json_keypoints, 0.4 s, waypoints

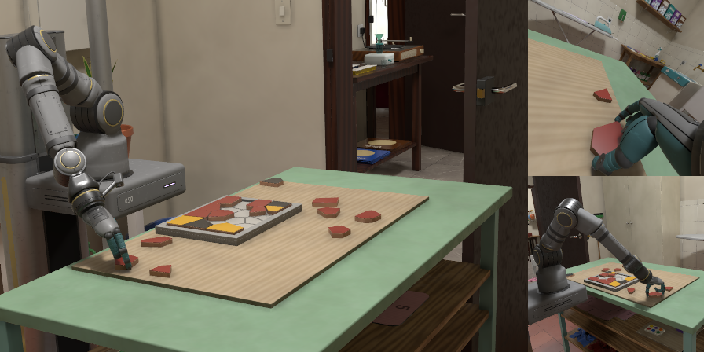R 401 -323 23, 23 25 -94, 78 -63 2, 41, tips 12 2 104, 13 75 105, 6 37 62. Base. Camera 1467 -1497 552, -52 82 -23, 85 52 -4
{"arm": {"points": [373.6, -353.9, 135.7, 376.9, -304.1, 22.4, 424.7, -342.6, 23.5], "thumb": [12.5, 1.8, 104.3], "index": [12.7, 74.6, 104.9], "middle": [5.5, 37.1, 62.4]}, "base": [0.0, 0.0, 0.000]}

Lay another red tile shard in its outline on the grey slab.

{"arm": {"points": [378.8, -340.3, 170.2, 383.5, -294.9, 57.0, 421.2, -318.3, 57.9], "thumb": [13.5, 16.2, 104.4], "index": [13.7, 60.0, 105.1], "middle": [5.5, 37.1, 59.4]}, "base": [0.0, 0.1, 0.000]}
